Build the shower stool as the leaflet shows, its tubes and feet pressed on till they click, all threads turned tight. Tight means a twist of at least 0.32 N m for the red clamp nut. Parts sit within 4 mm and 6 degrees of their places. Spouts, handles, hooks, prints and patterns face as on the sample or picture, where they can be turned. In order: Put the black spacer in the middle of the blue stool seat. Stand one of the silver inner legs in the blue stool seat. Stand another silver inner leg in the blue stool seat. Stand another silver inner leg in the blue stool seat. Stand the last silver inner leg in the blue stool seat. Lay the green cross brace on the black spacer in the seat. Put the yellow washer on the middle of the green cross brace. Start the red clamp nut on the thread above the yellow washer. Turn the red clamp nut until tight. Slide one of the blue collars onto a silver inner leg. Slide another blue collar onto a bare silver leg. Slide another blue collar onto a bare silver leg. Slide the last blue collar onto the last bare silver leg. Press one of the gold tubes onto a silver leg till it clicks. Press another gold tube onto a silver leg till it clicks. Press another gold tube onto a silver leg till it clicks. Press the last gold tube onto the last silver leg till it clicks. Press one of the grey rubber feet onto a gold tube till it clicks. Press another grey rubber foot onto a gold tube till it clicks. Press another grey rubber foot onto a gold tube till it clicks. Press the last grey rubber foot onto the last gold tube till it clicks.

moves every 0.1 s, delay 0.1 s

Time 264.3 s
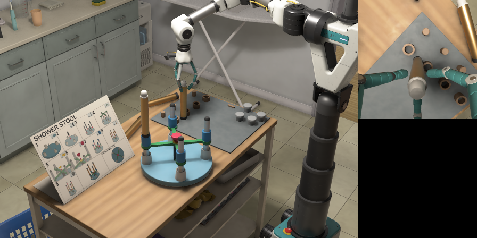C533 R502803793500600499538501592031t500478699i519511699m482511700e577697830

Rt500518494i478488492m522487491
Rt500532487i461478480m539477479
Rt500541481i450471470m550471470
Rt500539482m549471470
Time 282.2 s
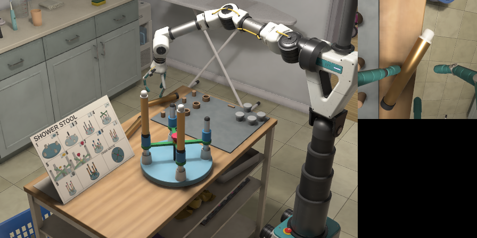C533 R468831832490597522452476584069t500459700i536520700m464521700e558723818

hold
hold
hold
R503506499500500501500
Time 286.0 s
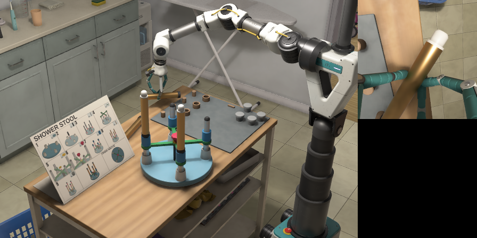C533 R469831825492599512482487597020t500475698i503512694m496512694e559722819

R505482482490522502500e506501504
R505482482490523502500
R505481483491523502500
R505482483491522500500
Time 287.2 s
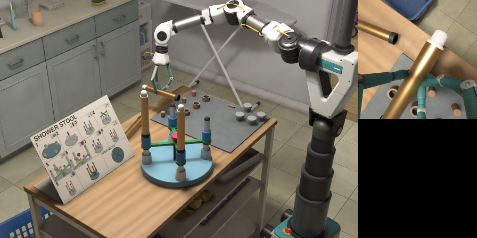C533 R473813805493598483561518577020t500475698i503512694m496512694e565718823

R504483484490522497500
R504483484490522495500
R504483484490522494500e499505500
R504483483490521493500
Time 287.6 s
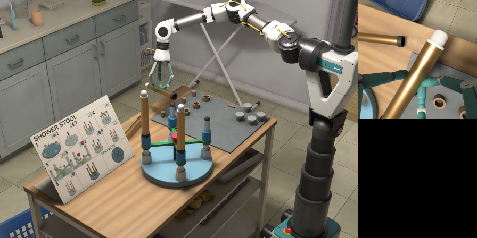C533 R473808799493596474580521556020t500475698i503512694m496512694e567717824

R504483484491521493500
R505483484491521492500
R505483484491521492500
R504484484490521493500
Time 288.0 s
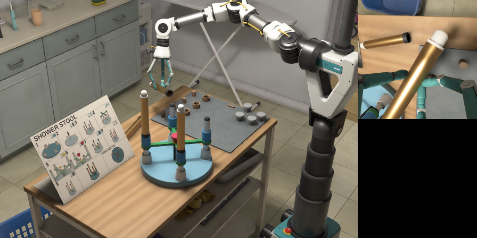C533 R475803793494594466593518532020t500475698i503512694m496512694e568717825

R504484484490521493500
R504484485490521492500
R505484485491521491500
R504484485491520490500
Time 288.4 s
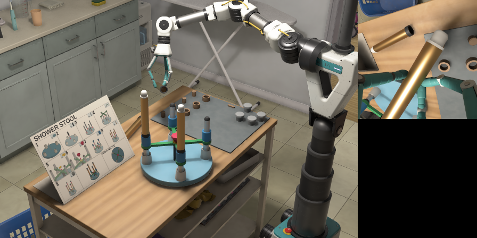C533 R475798789493590458599512510020t500475698i503512694m496512694e570715826

R504484485491520489500
R504485485490519488500
R505485485490519488500
R505486485490519488500e499505500
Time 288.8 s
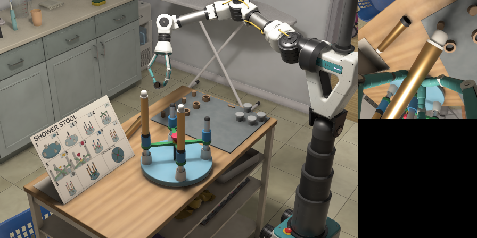C533 R476793783494586450599498486020t500475698i503512694m496512694e571715826

R505485485491519488500
R504485486491519488500
R504485486491519488500
R504486486491518488500
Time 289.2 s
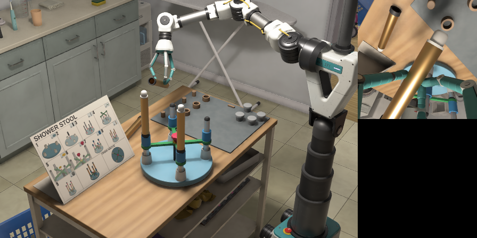C533 R477788778494581442592482465020t500475698i503512694m496512694e572714827

R505487486491517487500
R504490490493512491500
R502494495496506495500
hold
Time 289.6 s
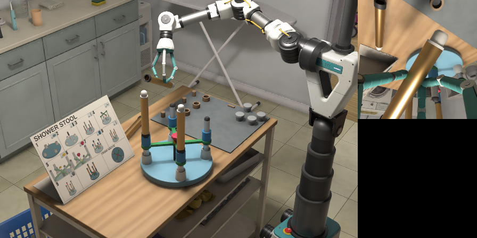C533 R478785774494577436582468453020t500475698i503512694m496512694e573714827

hold
hold
R503495494497505495500
R503491490494511490500
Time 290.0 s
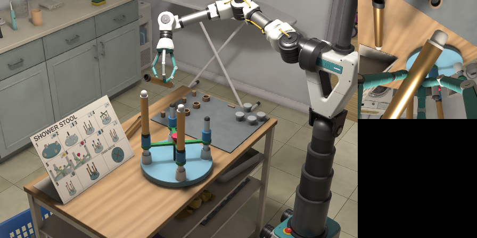C533 R478784774494576436581466453020t500475698i504512694m496512694e573714827

R504488487492515486500
R504487486491516484500
R505487486491516484500
R505487486491516484500
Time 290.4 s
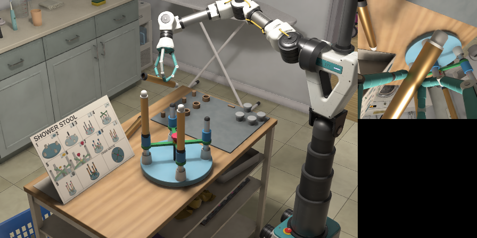C533 R479780768495570429561446443020t500475698i503512694m496512694e573713827

R505487487491516484500
R505487487490516484500
R504488487490515483500e499504500
R504488487490514483500
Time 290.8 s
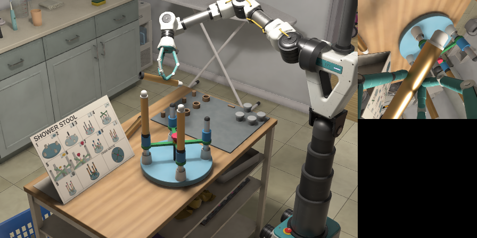C533 R480776764494564423541431440020t500475698i503512694m496512694e575712828

R504488486491513482500
R504488486491512481500
R504489486491512481500
R504489487491512481500
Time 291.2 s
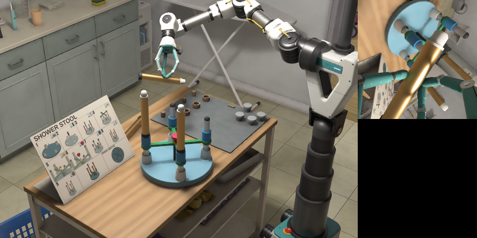C533 R481772759495555417512418445020t500475698i503512694m496512694e575712827

R504489487490512481500
R505489488490512481500
R505489487490512481500
R505490487491512481500
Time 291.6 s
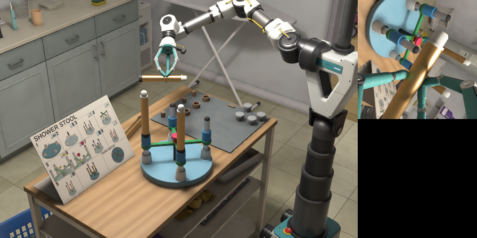C533 R482768755495548412488412453020t500475698i503512694m496512694e575711828

R505490487491511481500
R505490488491509480500
R504489488491508479500e494505498
R503489488491508479500
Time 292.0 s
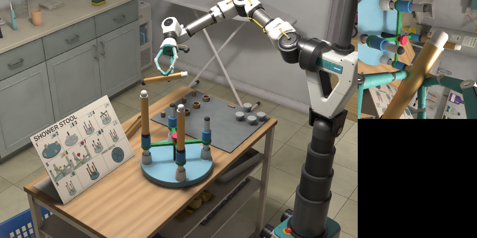C533 R484765750494540408463414465020t500475698i503512694m496512694e576710828

R504490487491508479500
R505490487491507479500
R505490487490507479500
R504490488490508479500
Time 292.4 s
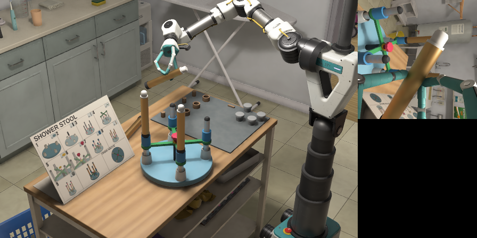C533 R485760745495530405437425480020t500475698i503512694m496512694e575710827

R505491488491508479500
R505490488491507479500
R505490488491506479500
R504490488491504478500
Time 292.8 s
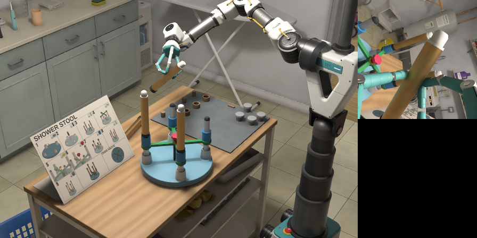C533 R486757741493521402419442493020t500475698i503512694m496512694e576708827

R504491488491503478500
R504491488490503478500
R505491488490503478500e494505498
R505491488490503478500e496505499
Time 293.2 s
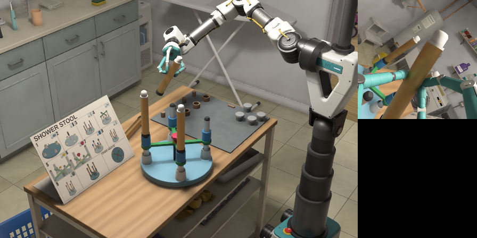C533 R487754738494513401407463501020t500475698i503512694m496512694e574708827

R505490488491503478500e496504499
R504491488491503478500
R504494489491503479500
R504500491492502482500
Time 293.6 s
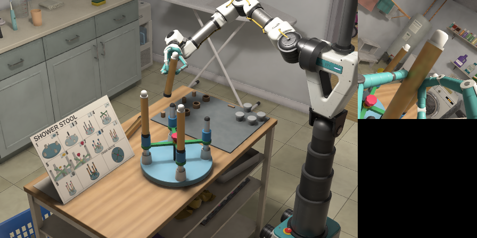C533 R488751734493504400401489507020t500475698i503512694m496512694e574708827

R504509493495502488500
R503515495
R502513497
hold
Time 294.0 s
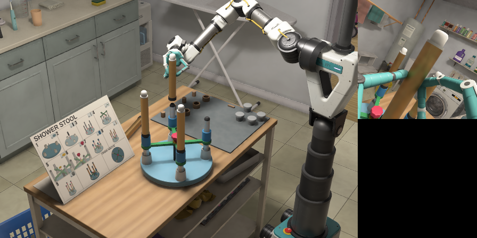C533 R488755732491500400400500509020t500475698i503512694m496512694e573710826

hold
hold
hold
R501503498501500500500
R501506497501500499500
